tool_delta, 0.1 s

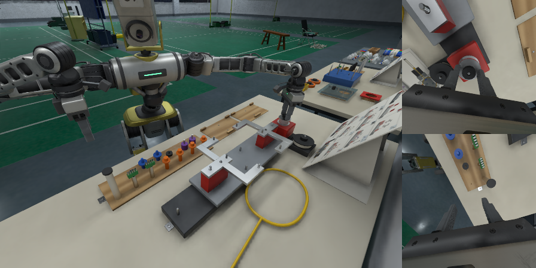R -333 315 444, 0 100 0, 54 0 -84, 58. L 403 424 748, -1 100 0, 0 0 100, 40. Base. Camera 559, 1 58 81, 100 -1 0

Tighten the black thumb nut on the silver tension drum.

L500500500500500500506 B500500500
